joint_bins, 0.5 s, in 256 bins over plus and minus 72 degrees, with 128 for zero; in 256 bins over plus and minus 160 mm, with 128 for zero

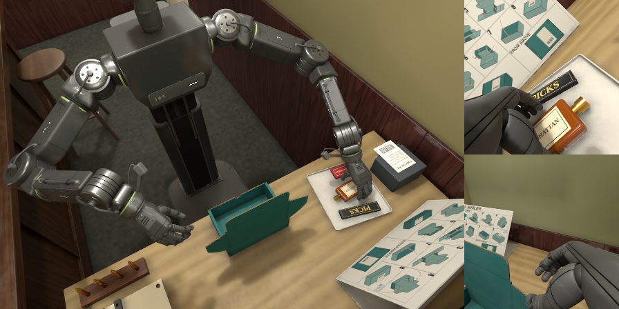R joints 56 59 -49 113 72 -53 56, 545 -159 1148, 2 61 -80, 100 5 6, 26, tips 13 20 105, 18 59 105, 3 59 105, -10 59 102, -23 61 91. L joints 45 56 -63 76 54 -38 25, 588 381 878, 0 0 -100, -100 2 0, 75, tips 13 5 105, 17 -83 105, 3 -83 105, -10 -83 102, -23 -83 88. Torso joints 820. Base. Camera 887 -135 1818, -55 20 -81, 47 88 -10

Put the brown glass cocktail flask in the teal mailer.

128 128 128 128 128 128 128 82 128 128 128 128 128 128 128 128 128 128 128 128 128 128 128 128 128 128 127 128 128 127 237 128 128 128 128 128 128 128 128 128 128 128 128 128 128 128 128 128 128 128
